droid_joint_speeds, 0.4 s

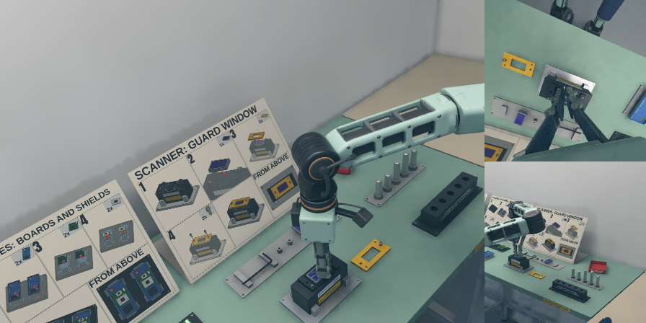R joints 48 73 91 114 105 -85 -155, 465 70 91, 1 -1 -100, -64 77 -1, 7. Torso joints 366. Camera 27 461 793, 71 -41 -57, -59 -79 -16

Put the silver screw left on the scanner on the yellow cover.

[0.08, -0.07, 0.13, 0.02, 0.08, -0.02, -0.01, 1.00, 0.000]
